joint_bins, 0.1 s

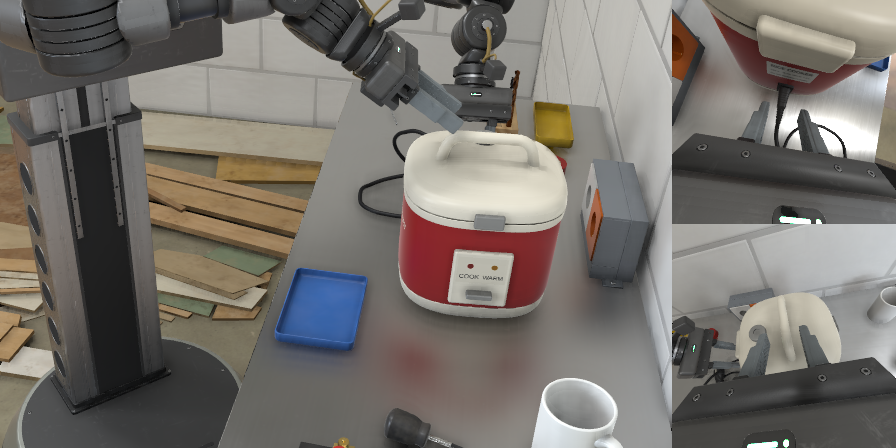R joints 95 -10 -85 78 -49 -28 -62, 586 253 1131, 53 63 -57, 76 -65 0, 42. L joints 30 70 -22 116 -71 -7 80, 494 399 968, 45 -37 -81, -64 -77 0, 40. Torso joints 761. Camera 1301 -464 1606, -67 51 -54, 58 81 4

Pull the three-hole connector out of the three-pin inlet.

126 124 125 117 134 131 122 98 129 123 126 126 128 124 126 94 128
